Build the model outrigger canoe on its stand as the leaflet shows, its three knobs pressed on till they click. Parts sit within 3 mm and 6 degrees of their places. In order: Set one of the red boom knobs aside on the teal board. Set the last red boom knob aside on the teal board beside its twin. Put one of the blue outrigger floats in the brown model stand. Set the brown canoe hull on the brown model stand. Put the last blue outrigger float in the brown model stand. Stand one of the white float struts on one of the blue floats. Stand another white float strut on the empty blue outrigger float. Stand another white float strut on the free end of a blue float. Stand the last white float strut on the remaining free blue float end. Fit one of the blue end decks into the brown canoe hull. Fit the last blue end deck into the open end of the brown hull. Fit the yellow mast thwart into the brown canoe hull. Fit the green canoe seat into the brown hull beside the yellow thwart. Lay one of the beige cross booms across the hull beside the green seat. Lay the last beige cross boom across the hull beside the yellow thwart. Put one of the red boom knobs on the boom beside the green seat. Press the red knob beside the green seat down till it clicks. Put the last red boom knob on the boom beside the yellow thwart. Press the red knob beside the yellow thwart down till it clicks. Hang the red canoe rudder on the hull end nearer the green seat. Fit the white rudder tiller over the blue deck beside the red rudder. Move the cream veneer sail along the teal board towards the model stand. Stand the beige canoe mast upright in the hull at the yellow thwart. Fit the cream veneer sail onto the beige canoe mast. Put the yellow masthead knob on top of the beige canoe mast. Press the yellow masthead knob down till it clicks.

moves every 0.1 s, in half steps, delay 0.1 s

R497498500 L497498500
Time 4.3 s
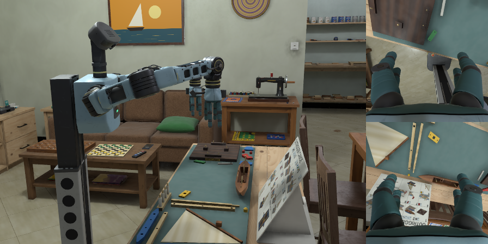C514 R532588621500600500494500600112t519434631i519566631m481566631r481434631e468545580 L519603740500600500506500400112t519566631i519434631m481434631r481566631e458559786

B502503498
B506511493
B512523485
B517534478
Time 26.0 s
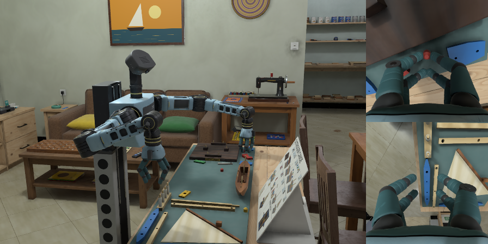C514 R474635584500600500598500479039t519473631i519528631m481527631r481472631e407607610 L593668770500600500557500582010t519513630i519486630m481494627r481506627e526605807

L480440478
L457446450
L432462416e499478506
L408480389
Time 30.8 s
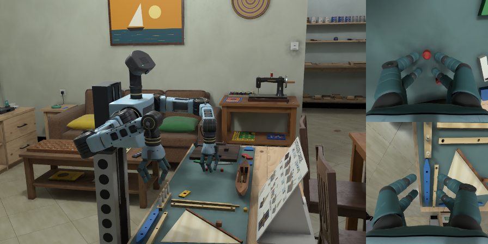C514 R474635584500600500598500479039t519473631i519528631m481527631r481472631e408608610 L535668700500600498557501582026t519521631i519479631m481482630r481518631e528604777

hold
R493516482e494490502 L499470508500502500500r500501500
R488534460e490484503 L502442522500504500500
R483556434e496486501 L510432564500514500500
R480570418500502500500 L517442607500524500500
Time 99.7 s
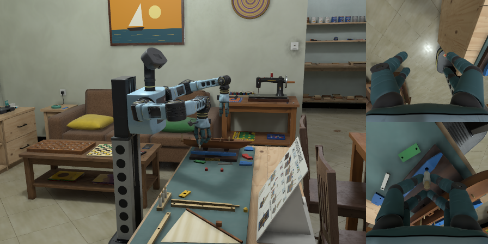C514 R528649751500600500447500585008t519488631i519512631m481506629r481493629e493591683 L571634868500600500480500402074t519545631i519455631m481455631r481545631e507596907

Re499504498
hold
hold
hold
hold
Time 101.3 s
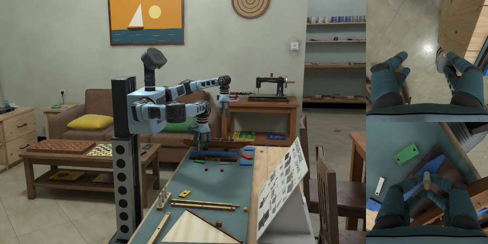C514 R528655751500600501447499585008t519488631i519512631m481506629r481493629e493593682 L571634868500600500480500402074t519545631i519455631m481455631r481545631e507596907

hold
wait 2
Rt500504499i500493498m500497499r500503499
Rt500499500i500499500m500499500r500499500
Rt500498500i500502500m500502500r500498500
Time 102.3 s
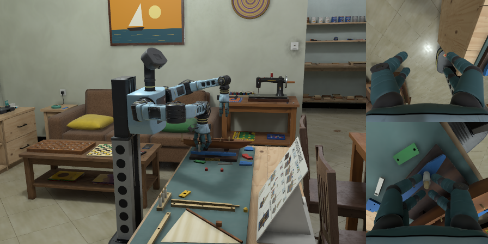C514 R528655751500600501447499585018t519482631i519517631m481511630r481488629e493593682 L571634868500600500480500402074t519545631i519455631m481455631r481545631e507596907

Rm500505501r500495501
Rm500504501r500497501
Rr500498501
Rr500498501
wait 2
R497468500
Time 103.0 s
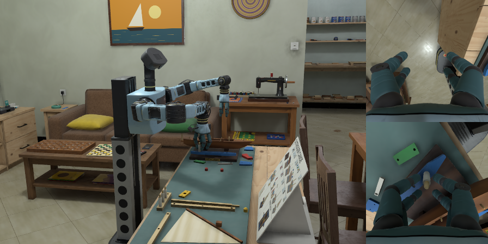C514 R528655751500600501447499585022t519481631i519519631m481519631r481481631e493593682 L571634868500600500480500402074t519545631i519455631m481455631r481545631e507596907

R495436494
R488410466
R477408431
R465434390
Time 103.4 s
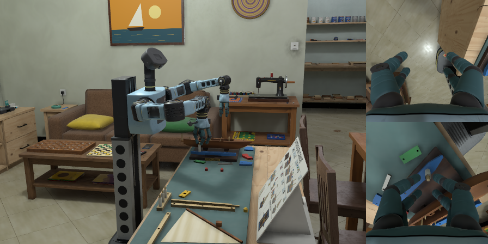C514 R527645748500600501447499585022t519481631i519519631m481519631r481481631e492591681 L571634868500600499480500402074t519545631i519455631m481455631r481545631e507596907

R455468359e374508424
R451496341e357522428
R449506335498500501500
R448510334
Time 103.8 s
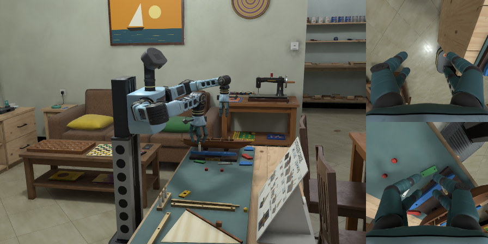C514 R521640726500600502447499585022t519481631i519519631m481519631r481481631e473591670 L571634868500600499480500402074t519545631i519455631m481455631r481545631e507596907

R446512332
R446512332
R446512332
R446512332
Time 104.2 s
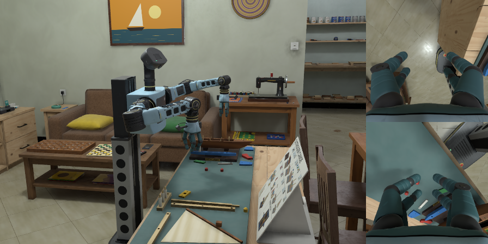C514 R512641699500600502447498585022t519481631i519519631m481519631r481481631e447597664 L571634868500600499480500402074t519545631i519455631m481455631r481545631e507596907

R446512332
R446512332496498501500e420522519
R446512332e440520518
R446512332e454518514
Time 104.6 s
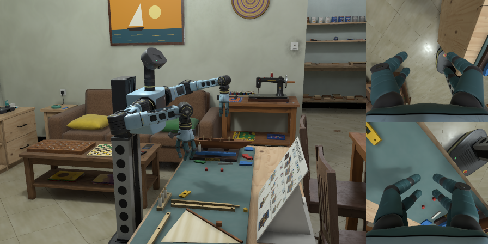C514 R504643673500600502446499584022t519481631i519519631m481519631r481481631e430601667 L571634868500600500480500402074t519545631i519455631m481455631r481545631e508596907

R445512334
R445512334
R446510338
R451510347
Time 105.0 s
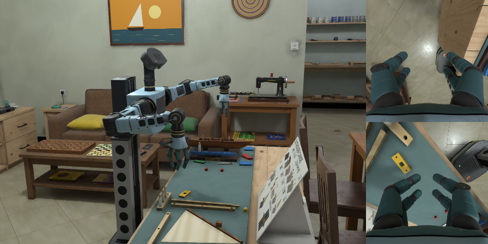C514 R495645646500600502446499584022t519481631i519519631m481519631r481481631e423603669 L571634868500600500480500402074t519545631i519455631m481455631r481545631e508596907

R455510362
R461512385
R468514410
R479516442
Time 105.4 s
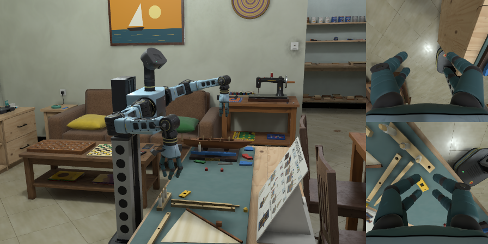C514 R488647624500600502446499584022t519481631i519519631m481519631r481481631e426602668 L571634867500600500480500402074t519545631i519455631m481455631r481545631e508596907

R488520469
hold
R497508497
hold
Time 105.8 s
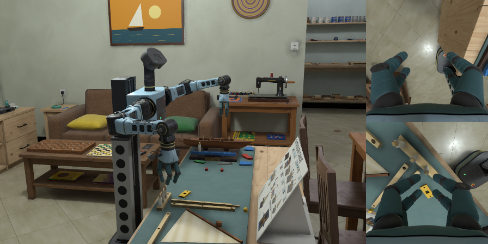C514 R486650618500600501446499584022t519481631i519519631m481519631r481481631e428601667 L571634867500600500480500402074t519545631i519455631m481455631r481545631e508596907

hold
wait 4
R498498504
hold
hold
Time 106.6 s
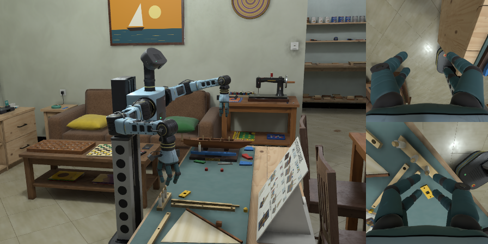C514 R486650618500600500446500584022t519481631i519519631m481519631r481481631e428601667 L571634867500600500480500402074t519545631i519455631m481455631r481545631e508596907

R498498501
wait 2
R498524501
R498548501
R498562501
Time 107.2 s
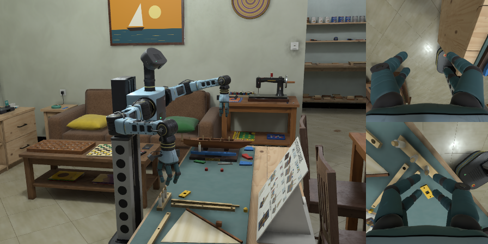C514 R486651618500600500446500584022t519481631i519519631m481519631r481481631e427601667 L571634867500600500480500402074t519545631i519455631m481455631r481545631e508596907

R498560501
R498546501
R498532501
R498516501
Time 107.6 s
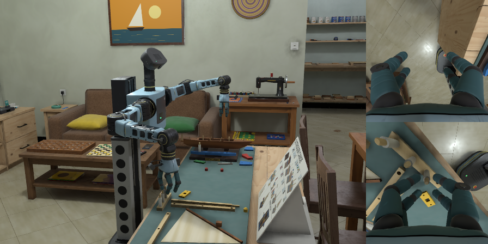C514 R486661618499600500446500584022t519481631i519519631m481519631r481481631e428601667 L571634867500600500480500402074t519545631i519455631m481455631r481545631e508596907

hold
R498502501
hold
hold
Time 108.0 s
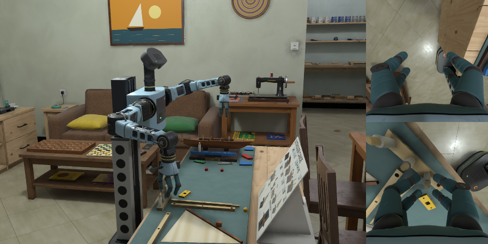C514 R486663618500600500446500584022t519481631i519519631m481519631r481481631e428601667 L571634867500600500480500402074t519545631i519455631m481455631r481545631e508596907

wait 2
R500498503t500505500i500494500m500495500r500505500
hold
Ri500494500r500505500
Rt500504500i500496500m500495500r500505500
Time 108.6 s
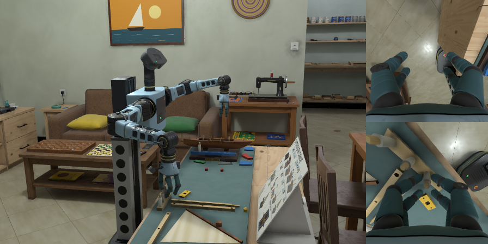C514 R486663619500600500446500584014t519485631i519515632m481515631r481485631e428601667 L571634867500600500480500402074t519545631i519455631m481455631r481545631e508596907

Rt500503499i500494498m500495498r500505498
Rt500506498i500490496m500491497r500509497
Rt500508497i500486494m500489495r500512495
hold
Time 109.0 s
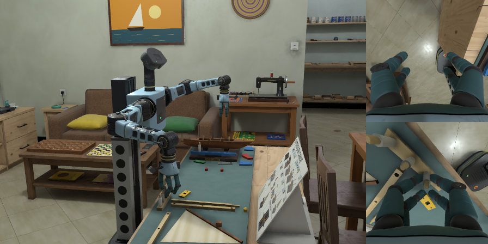C514 R486663619500600500446500584009t519487631i519512631m481509629r481491629e428601667 L571634867500600500480500402074t519545631i519455631m481455631r481545631e508596907

Rt500508497m500493497
hold
Rt500508497
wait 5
R498490501
R498474501
R498460501e498506501 Le503500500
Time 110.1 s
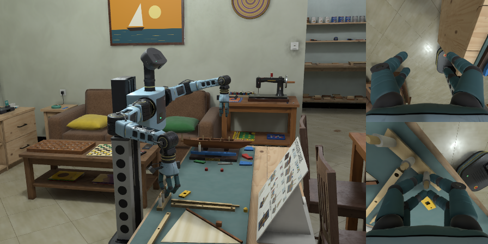C514 R486663619500600500446500584008t519487630i519511631m481506628r481494629e428601667 L571634867500600500480500402074t519545631i519455631m481455631r481545631e508596907

R498452501
R503448516500502500500
R509442539500504500500
R519446575500508500500
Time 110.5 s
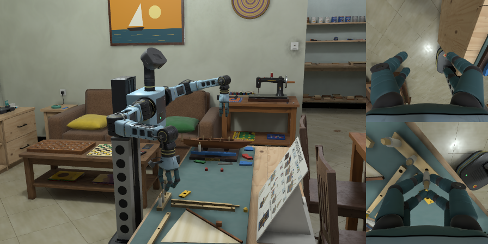C514 R487656619500600500446500584008t519487630i519511631m481506628r481494629e427602667 L571634867500600500480500402074t519545631i519455631m481455631r481545631e508596907

R529456613500514500500
R537466640500518500500
R540472658500522500500
R540476663503524500500e497506503
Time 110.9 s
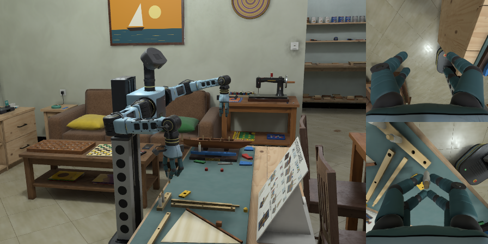C514 R491648634500600499452501588008t519487630i519511631m481506628r481494629e423602669 L571634867500600500480500402074t519545631i519455631m481455631r481545631e508596907

R541476665503526500500
R541476665504528499500
R543476664503528500500
R542478667503530500500
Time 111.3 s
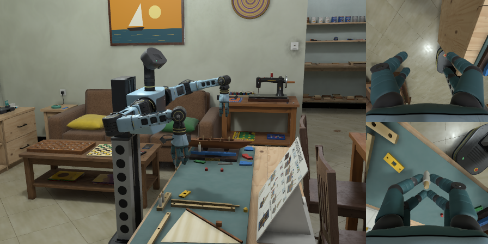C514 R499644660500600498465502594008t519487630i519511631m481506628r481494629e424603669 L571634868500600500480500402074t519545631i519455631m481455631r481545631e508596907

R542478667503532500500
R542478667504532499500
R541478665504534499500
R541476665504534499500
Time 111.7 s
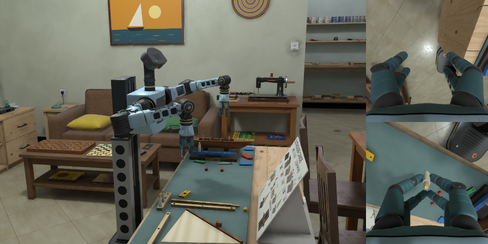C514 R507640687500600498482502598008t519487630i519511631m481506628r481494629e435599666 L571634868500600500480500402074t519545631i519455631m481455631r481545631e508596907

R541476665503534500500e637462504
R541476665503534500500e647452520
R541478665503534500500e654450537
R541478665503536500500e652446554
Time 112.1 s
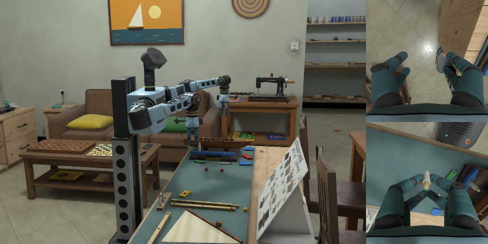C514 R515636713500600499501501600008t519487630i519511631m481506628r481494629e457594665 L571634868500600500480500402074t519545631i519455631m481455631r481545631e508596907

R541478665504536499500
R541476665504534499500
R542476667503534497500
R541476665502532499500e621456621
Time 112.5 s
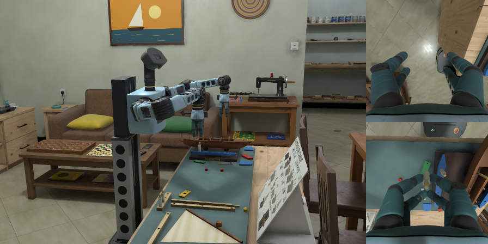C514 R522633739500600499521501598008t519487630i519511631m481506628r481494629e482585676 L571634868500600500480500402074t519545631i519455631m481455631r481545631e508596907

R540478666503532500500e607460632
R540478666504530499500e591466640
R541478665503528497500e576472647
R541486665503526497500e562482653
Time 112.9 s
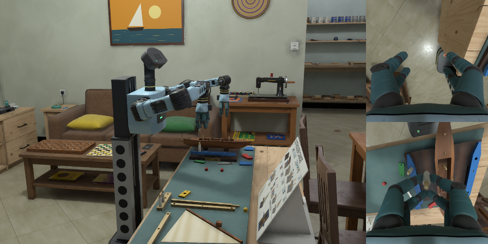C514 R530629766499600498538502593008t519487630i519511631m481506628r481494629e501578696 L571634868500600500480500402074t519545631i519455631m481455631r481545631e508596907

R540500663503526497500e549492656
R536530646503524497500e538510642
R528568617503520497500e528530611
R519590577503516497500e522544575
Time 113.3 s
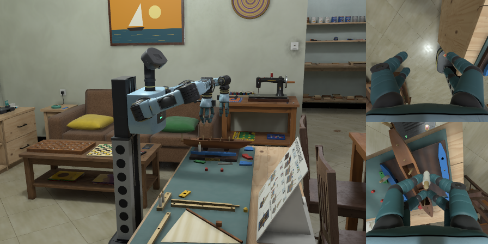C514 R538628792499600498551502586008t519487630i519511631m481506628r481494629e511576721 L571634868500600500480500402074t519545631i519455631m481455631r481545631e508596907

R510596544503512497500e516544541
R504582520e511536520
R499560508
R497538503
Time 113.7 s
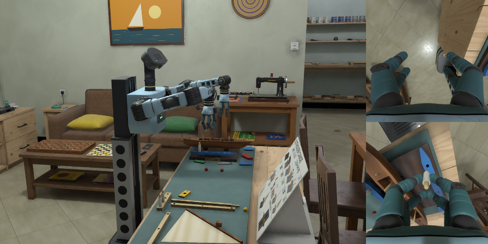C514 R541643802500600499558501582008t519487630i519511631m481506628r481494629e514582731 L571634868500600500480500402074t519545631i519455631m481455631r481545631e508596907

hold
hold
hold
hold
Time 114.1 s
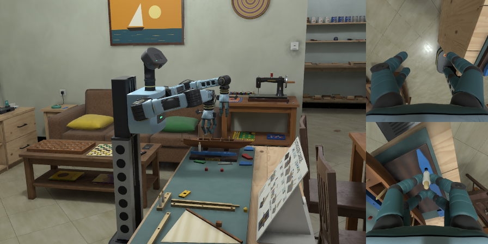C514 R541647802500600499558500582008t519487630i519511631m481506628r481494629e514584731 L571634868500600500480500402074t519545631i519455631m481455631r481545631e508596907

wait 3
R497498497
hold
hold
R497500497
hold
hold
R496508498
R496518498
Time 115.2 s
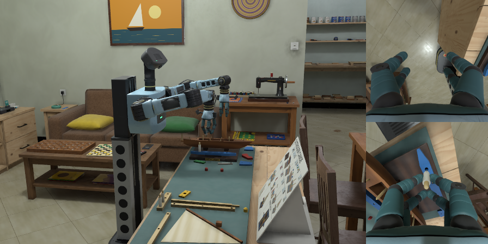C514 R541648802500600499558500582008t519487630i519511631m481506628r481494629e514584730 L571634868500600500480500402074t519545631i519455631m481455631r481545631e508596907

R496520498
R497516497502500499500
R497510497
hold
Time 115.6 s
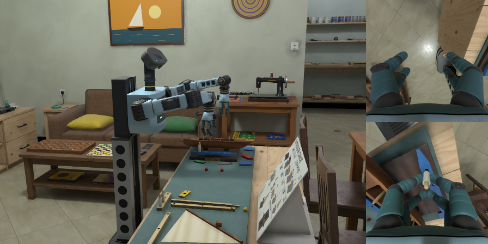C514 R541650802501600500558500582008t519487630i519511631m481506628r481494629e515586730 L571634868500600500480500402074t519545631i519455631m481455631r481545631e508596907

hold
R497500500
hold
R497498500
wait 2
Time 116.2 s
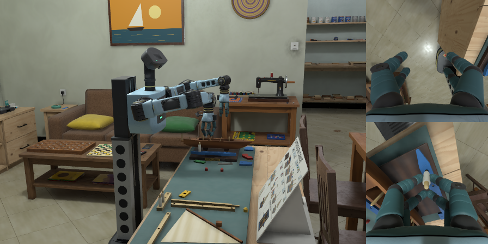C514 R541651802501600500558499582008t519487630i519511631m481506628r481494629e515586730 L571634868500600500480500402074t519545631i519455631m481455631r481545631e508596907

R497500500
R497502500
R497506500
R497508500
R499512498
R499512498
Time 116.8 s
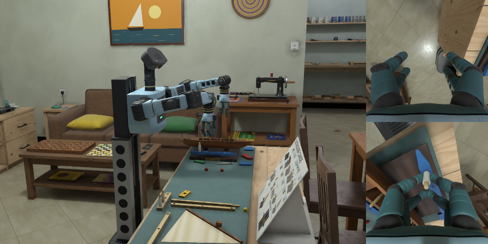C514 R540652802501600500558499582008t519487630i519511631m481506628r481494629e515586730 L571634868500600500480500402074t519545631i519455631m481455631r481545631e508596907

R499514498
R497514497
R497510497
hold
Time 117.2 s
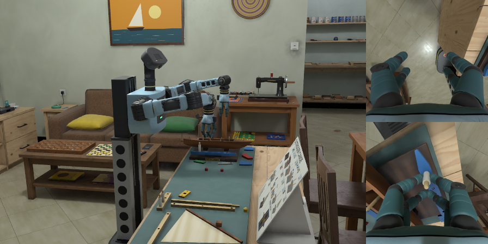C514 R541654802501600500558499582008t519487630i519511631m481506628r481494629e515588730 L571634868500600500480500402074t519545631i519455631m481455631r481545631e508596907

R497502500
hold
hold
hold
Rt500507497i500491496m500495498r500505498
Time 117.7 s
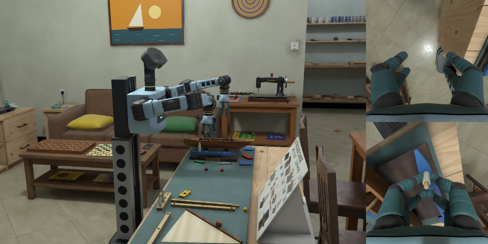C514 R541655802501600500558499582008t519487630i519511631m481506628r481494629e515588731 L571634868500600500480500402074t519545631i519455631m481455631r481545631e508596907

Rt500502499i500497499m500498499r500502499
Rt500499500i500501500m500501500r500499500
Rt500496500i500503500m500503500r500497500
Rt500495500i500505500m500505500r500495500
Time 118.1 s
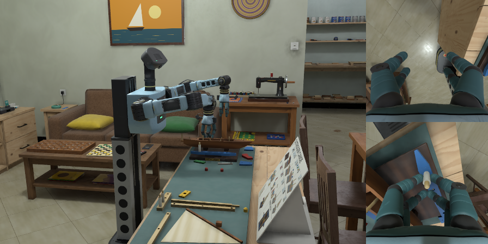C514 R541655802501600500558499582010t519486631i519513631m481507629r481493629e515588731 L571634868500600500480500402074t519545631i519455631m481455631r481545631e508596907

Rt500494500i500507499m500508501r500491501
Rt500497501i500505500m500508502r500491502
Rm500507502r500493502
Rr500495501
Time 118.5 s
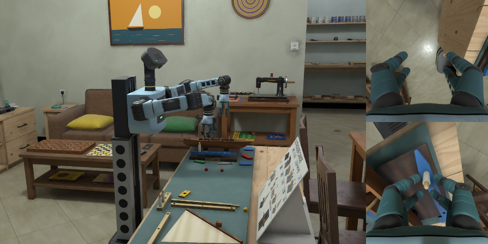C514 R541655802501600500558499582022t519481631i519519631m481515630r481485630e515588731 L571634868500600500480500402074t519545631i519455631m481455631r481545631e508596907

Rm500503501r500497501
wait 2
R497468497m500502500r500499500
R498434494500502500500e493468498
R492398478500510500500m500501500e488450482
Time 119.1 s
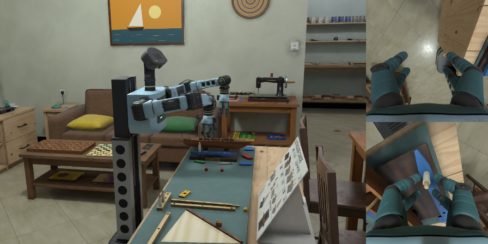C514 R541654802501600500558499582022t519481631i519519631m481518631r481481631e515588730 L571634868500600500480500402074t519545631i519455631m481455631r481545631e508596907

R485380456500520500500e482440458
R473400416500534500500e475446422
R461432379500548500500e465460384
R453470353500560503500e455478362
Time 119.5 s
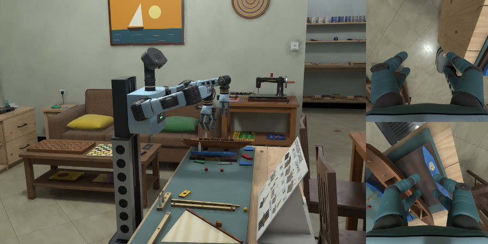C514 R539637796501600500565499576022t519481631i519519631m481519631r481481631e512579724 L571634868500600499480499402074t519545631i519455631m481455631r481545631e508596907

R448494341500568503500e440488353
R447506337500574503500e426496354
R445512336500578503500e410506357
R446512338500584503500e397512367
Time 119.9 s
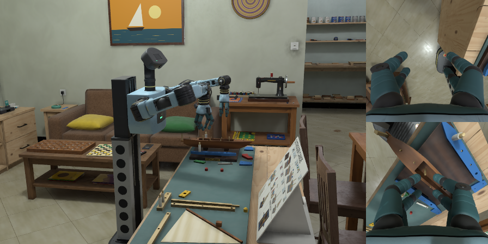C514 R531634772501600501587498549022t519481631i519519631m481519631r481481631e503576700 L571634868500600499480500402074t519545631i519455631m481455631r481545631e508596907

R446514341500586503500
R448512344498588504500
R449512348497588503500
R450512353497590503500
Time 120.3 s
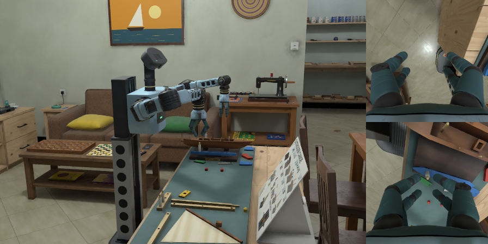C514 R522636746501600501600499503022t519481631i519519631m481519631r481481631e484579679 L571634868500600499480499402074t519545631i519455631m481455631r481545631e507596908

R451512357498590501500
R452512359498590501500
R452512361500588503500
R453512360500588503500
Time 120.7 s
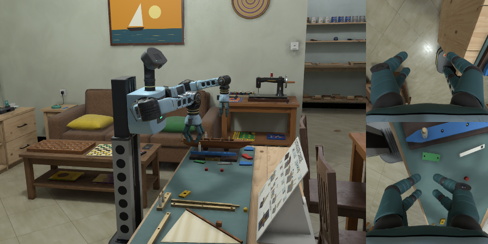C514 R515638723501600501589499455022t519481631i519519631m481519631r481481631e461587667 L571634868500600499480499402074t519545631i519455631m481455631r481545631e508596907

R453512363497588503500
R455514362497590503500
R453514360497590503500
R452512359497590503500e409556517
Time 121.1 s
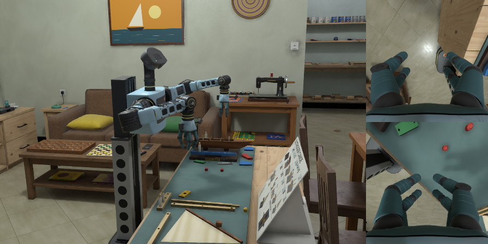C514 R507640701501600501557500418022t519481631i519519631m481519631r481481631e440598665 L571634868500600499480500402074t519545631i519455631m481455631r481545631e508596907

R451512357497588503500
R450512355498588501500
R450514353498588501500
R449514348498590501500
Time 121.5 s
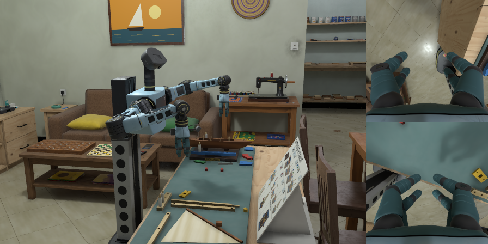C514 R500641678501600501511501401022t519481631i519519631m481519631r481481631e426606668 L571634868500600500480500402074t519545631i519455631m481455631r481545631e508596907

R447514342497588503500
R447514339497586503500
R446512338497582503500
R446512338497576503500
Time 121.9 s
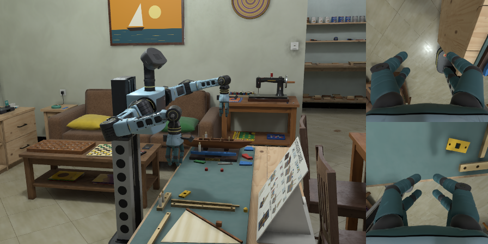C514 R492643653500600501462501407022t519481631i519519631m481519631r481481631e420608671 L571634868500600500480500402074t519545631i519455631m481455631r481545631e508596907

R446512341497570503500
R449512351496562501500
R454512367496552501500
R460512391496540501500
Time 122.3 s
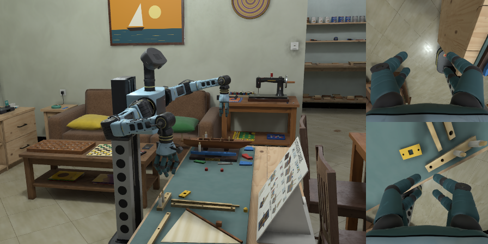C514 R483645627500600502429501430022t519481631i519519631m481519631r481481631e422606669 L571634867500600500480500402074t519545631i519455631m481455631r481545631e508596907

R469514414496528501500
R479518445496518501500
R487520472
R493516488
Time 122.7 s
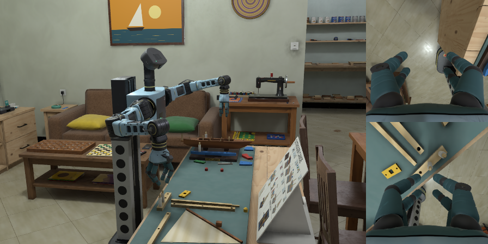C514 R478648611500600501417501444022t519481631i519519631m481519631r481481631e427603667 L571634867500600500480500402074t519545631i519455631m481455631r481545631e508596907

hold
hold
hold
hold
